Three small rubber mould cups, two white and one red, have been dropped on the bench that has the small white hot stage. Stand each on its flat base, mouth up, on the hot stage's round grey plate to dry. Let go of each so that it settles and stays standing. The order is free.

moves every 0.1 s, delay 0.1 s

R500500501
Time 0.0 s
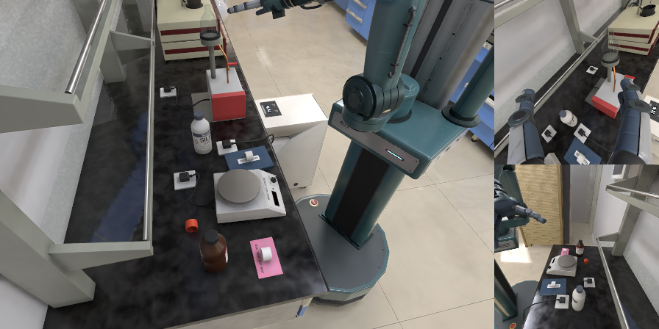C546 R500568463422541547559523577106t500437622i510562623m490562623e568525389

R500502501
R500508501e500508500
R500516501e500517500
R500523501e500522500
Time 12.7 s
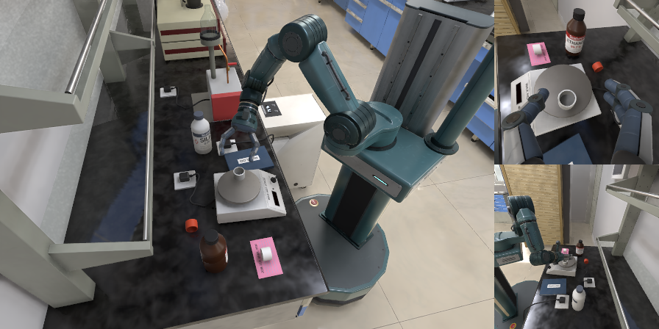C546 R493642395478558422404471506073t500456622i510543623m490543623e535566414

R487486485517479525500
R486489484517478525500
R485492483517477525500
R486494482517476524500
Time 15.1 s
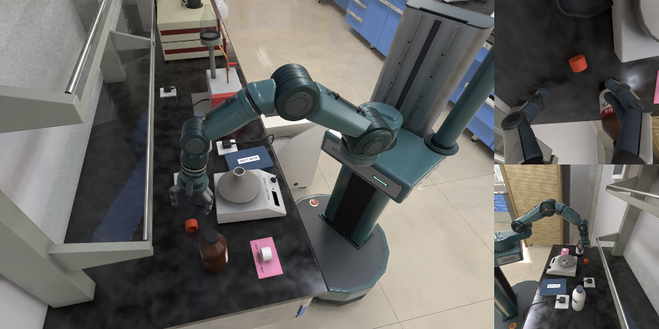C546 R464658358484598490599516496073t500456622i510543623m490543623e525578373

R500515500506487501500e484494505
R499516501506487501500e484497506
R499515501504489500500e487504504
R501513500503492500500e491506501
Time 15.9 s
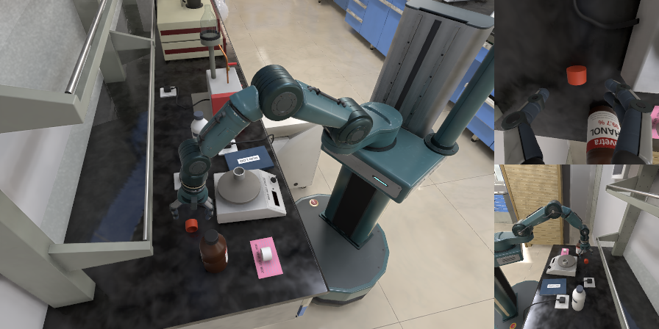C546 R463667358485599497597516521073t500456622i510543623m490543623e517578375

hold
hold
R500504500t500511500i500492500m500492500
R500510500t500515500i500489500m500489500
R499516501i500489500m500489500
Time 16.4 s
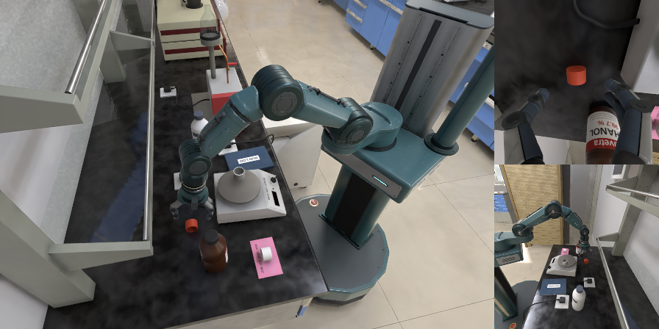C546 R463669358485599497597516521066t500460622i510540623m490540623e516579375

R499520501t500507500i500488500m500488500
R499521501t500505500i500488500m500488500
R499519500t500504500i500489500m500489500
R500513500t500505500i500495500m500494500
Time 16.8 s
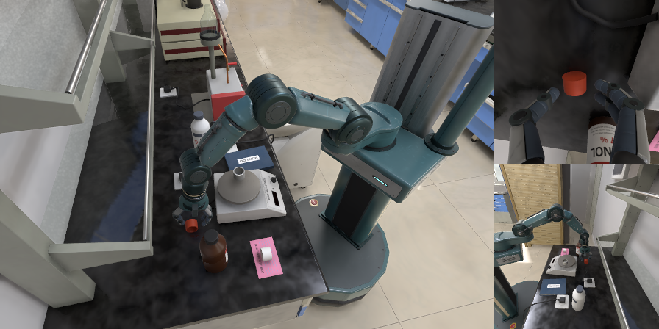C546 R463677358485599497597515521041t500471622i510526624m490527624e513585374

R500508501t500505500i500496500m500495500
R500505501t500505500
Rt500502499i500497499m500498499
Rt500507498i500494498m500495498
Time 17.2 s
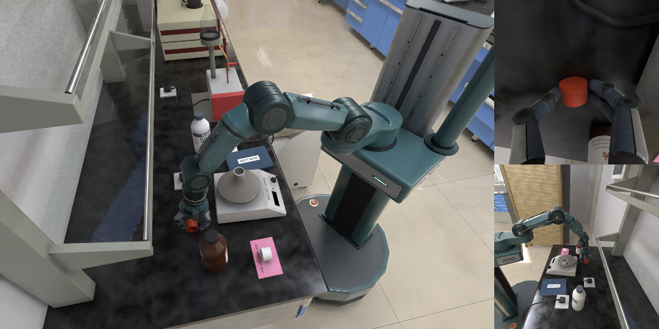C546 R462681358485599497597516521033t500474622i510521623m490521624e512587374

Rt500513496i500490497m500490497
Rt500517495i500488497m500488497
Rm500489497
Rt500516495i500488497m500488497
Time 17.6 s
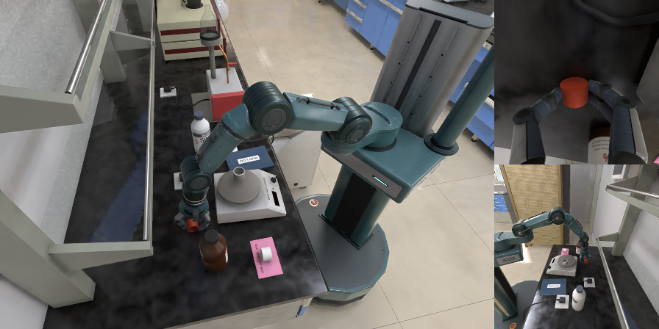C546 R462681358485599497597516521026t500478621i510518622m490518622e512587374

Rt500514496i500490497m500490497
Rt500510497i500493498m500493498
Rt500506499i500496499m500496499
R501499501t500502500i500499500m500498500
R501494501t500501500m500499500
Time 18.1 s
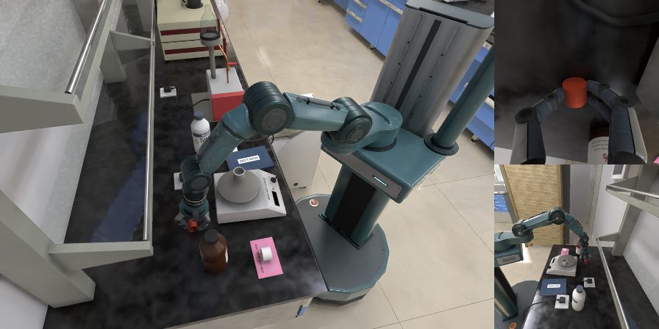C546 R463681358485599497597516521024t500478622i510517622m490517622e512587374

R501488501t500501500i500501500m500501500
R502478501t500501500
R504469502500501500500t500501500
R507463504501508502500t500499500
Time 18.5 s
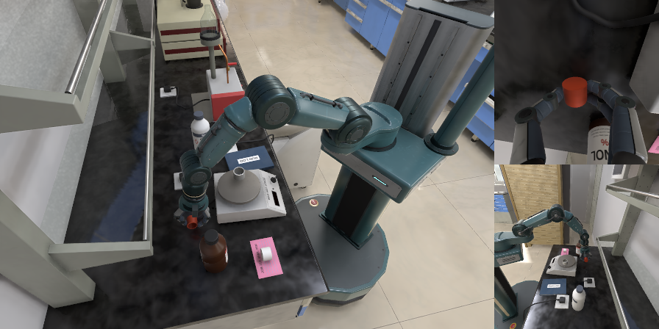C546 R463672358484599497597516520027t500477622i510518623m490519623e515581375

R510463506503515505500
R512468507503521507500
R514475508503526508500t500503499i500498500m500498500
R514482508503527510500t500507498i500496499m500496499
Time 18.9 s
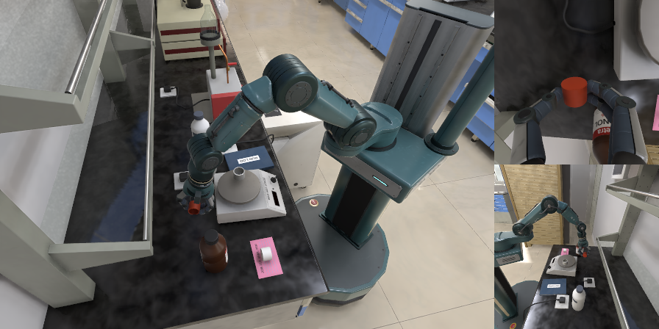C546 R468659361475597506597525492028t500476622i510518623m490519623e526570373

R513486508502527511500t500508498i500495499m500495499
R513489508501526511500
R513491508500526512500t500505499
R512493508500525513500t500503499i500497499m500497499
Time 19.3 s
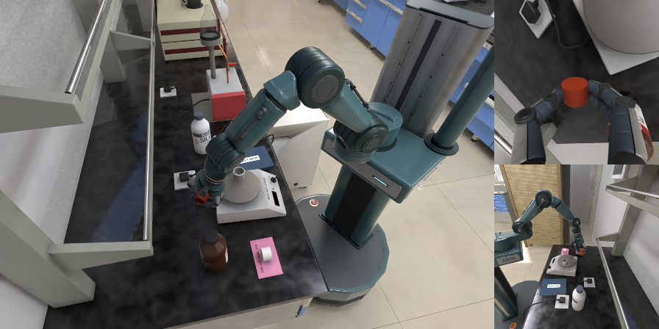C546 R473654365464591519581541458026t500478622i510518623m490518623e535565369

R512494508499525514500t500502500i500498500m500498500e521502486
R512495508498524514500i500499500m500499500
R512495508498523515500t500501500
R511497509498523516500i500499500m500499500
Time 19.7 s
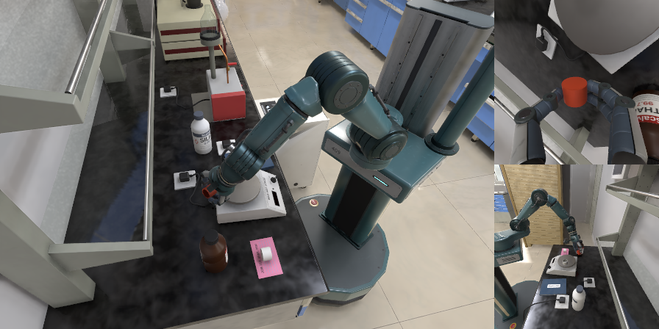C546 R478651368455583532552554433027t500477622i510518623m490518623e544566364

R511498508497523517500
R511498508496523519500t500501500
R510498508495522520500i500499500
R510499507494522521500m500499500
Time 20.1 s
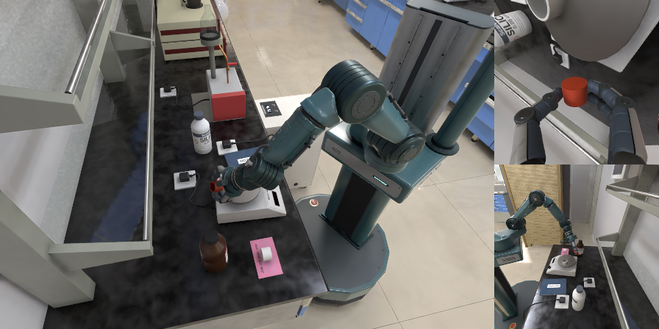C546 R482650371446572544512558419028t500476622i510519623m490519623e551569360

R510500507494522522500
R509501507493521523500
R509501506492520525500m500499500
R508502506492519527500
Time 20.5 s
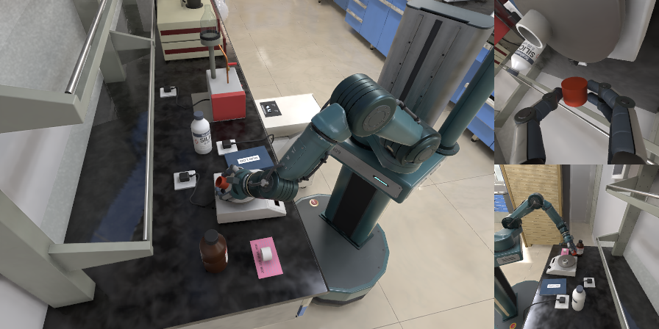C546 R486651374439557555468546417028t500476622i510519623m490519623e556574357

R507503505491518528500
R506504504491517527500t500501500
R504504503491514526500i500499499
R502504502492511523500
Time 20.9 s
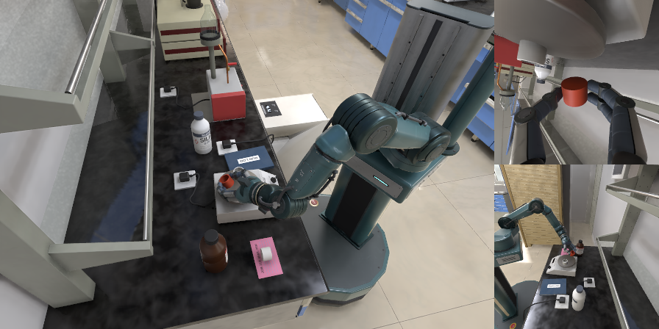C546 R488652375434539564436516425029t500476623i510519623m490519624e557583354

R501504502494508518500
R501503502497505511500
R500501501498502505500
hold
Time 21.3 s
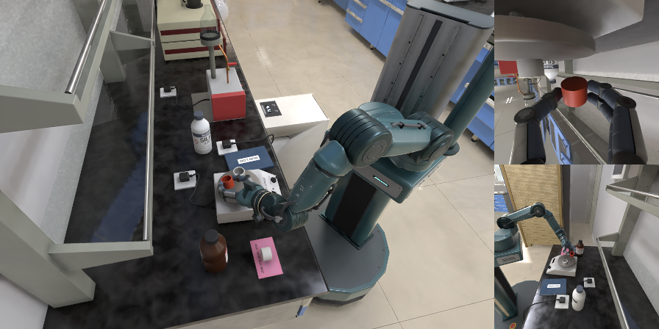C546 R489653375433531567429499430029t500476623i510519623m490519624e557588352

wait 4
R500500502
hold
R500500502
hold
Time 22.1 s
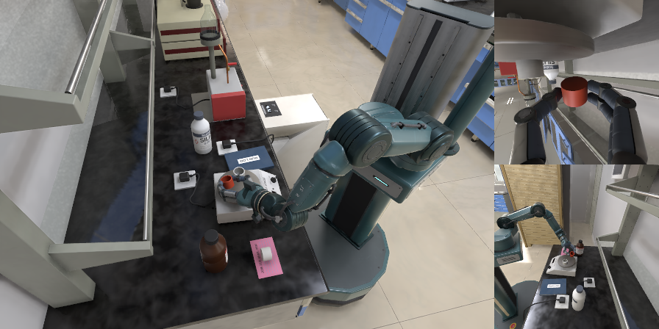C546 R488653376433531567429499430029t500476623i510519623m490519624e556588353

hold
R500503501501500501500
R501507501503500502500
R501510502504500503500
R501511502504500504500
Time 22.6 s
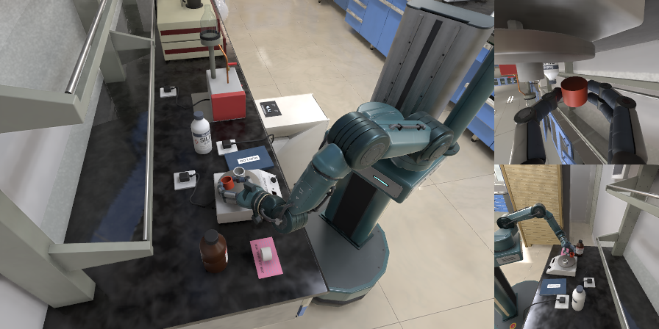C546 R489655376432528568429499430029t500476623i510519623m490519624e555592352

R501510502504499503500
R500508501503500502500
R500506501501500501500
R500504501
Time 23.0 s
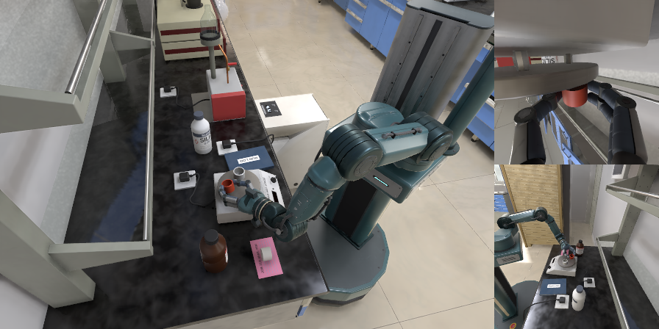C546 R489659376431521569429500429029t500476623i510519623m490519624e554598350

R500502502
hold
R500500501
hold
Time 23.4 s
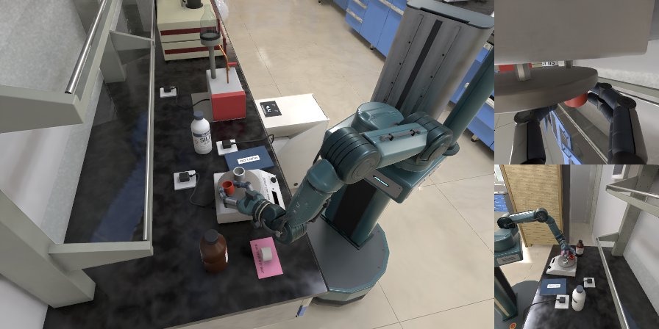C546 R489660376431521569429500429029t500476623i510519623m490519624e554598350

Ri500500501
Rt500501500i500499500m500499500
R500501501t500499500i500501500m500501500
Rt500497500i500502499m500502500
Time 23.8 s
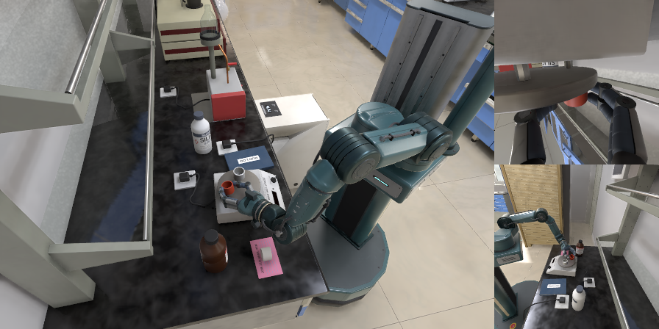C546 R489660376431522569429500429029t500476623i510519623m490519624e554598350

Rt500496500i500504500m500504500
R500499502t500495500i500505500m500505500
Rt500494500i500509501m500510500
Rt500496499i500508500
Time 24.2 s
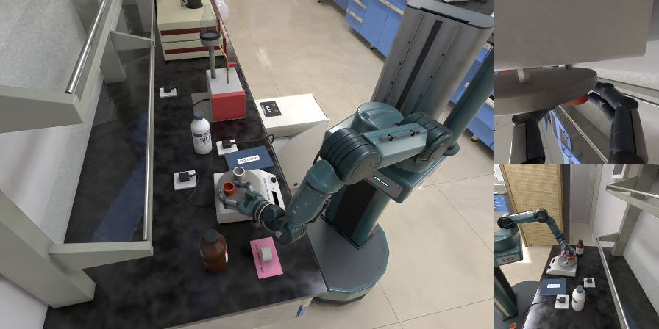C546 R489660376431522569429500429037t500471623i510523623m490523624e554598350

hold
hold
R502495499t500497500i500504500m500504499
R504490497t500489500i500512500m500512499e508494499
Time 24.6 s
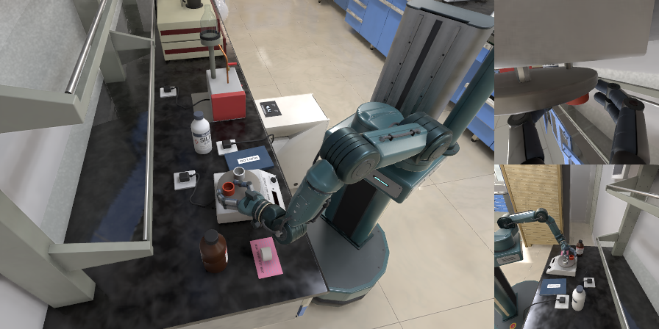C546 R489660376431522569429500429047t500468622i510530623m490530624e554598350

R508485493500499499500t500488500i500513500m500513499e512490498
R512482487499498497500t500490500m500510500
R518483480497495492500
R523487474496492486500
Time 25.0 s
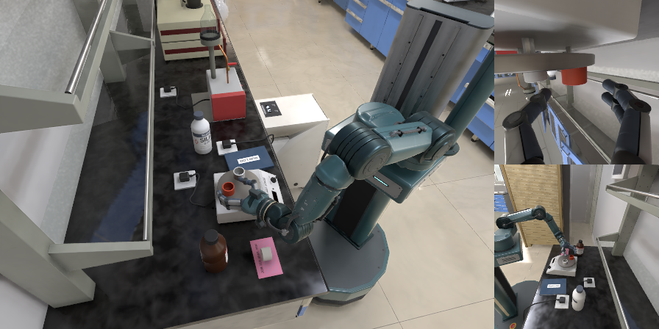C546 R493654371430525567431502428070t500457622i510542623m490542623e561590349

R526491470495488482500m500501500
R527496468494485479500
R528501467494483478500
R527504467494482478500
